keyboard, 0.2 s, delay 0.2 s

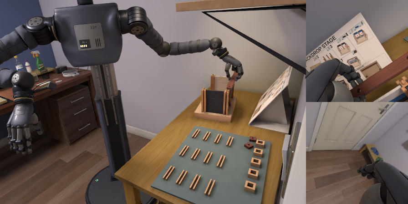R -467 412 640, 0 100 0, 12 0 -99, 96, tips 15 -12 123, 21 106 124, 4 106 125, -13 107 122, -28 104 102. L 427 433 1175, 3 100 -1, -90 3 44, 21, tips 15 -29 124, 24 -64 125, 6 -65 125, -10 -42 56, -22 -42 51. Base. Camera 664, -4 42 91, 100 9 0

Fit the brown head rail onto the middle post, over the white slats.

L> f9 w8 x14
